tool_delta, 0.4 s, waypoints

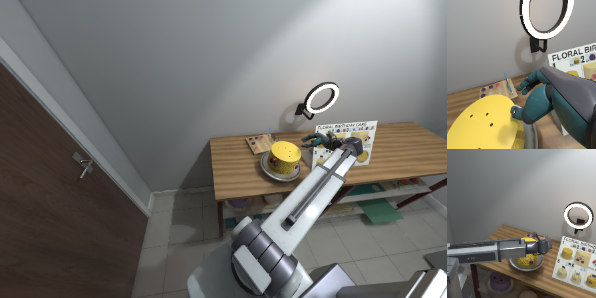R 466 585 633, -67 69 29, 40 0 92, 36, tips 15 22 122, 24 73 123, 6 73 123, -9 31 78, -19 32 70. Base. Camera 1655, 0 71 71, 100 0 0

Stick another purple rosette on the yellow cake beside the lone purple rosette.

R550569574505464479501t500500500i500500500m500500500r500500500l501500500 B500500500
